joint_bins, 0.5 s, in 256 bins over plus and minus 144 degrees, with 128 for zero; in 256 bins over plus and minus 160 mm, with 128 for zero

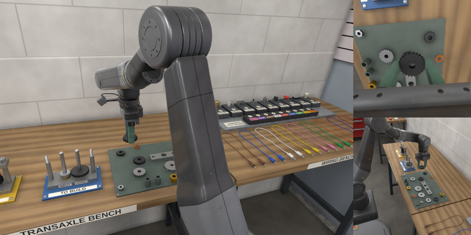R joints -15 35 74 0 70 -73, 591 71 113, 1 0 -100, 100 -3 1, 48. Torso joints 429. Base. Camera -138 215 564, 82 -36 -45, -38 -92 6

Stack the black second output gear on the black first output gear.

117 127 125 128 132 139 88 128 128 128 128
